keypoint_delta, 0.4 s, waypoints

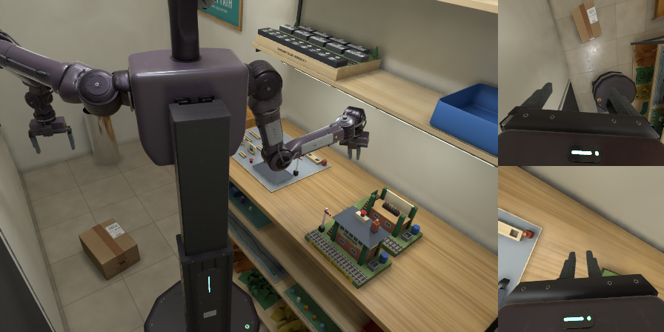R 489 807 1204, 26 96 11, 90 -20 -39, 20. L -705 768 1111, 0 100 0, 95 0 31, 110. Base. Camera 941, 3 59 81, 100 -5 0

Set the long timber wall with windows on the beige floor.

R431509567502493530485507503 L500500500 B500500500
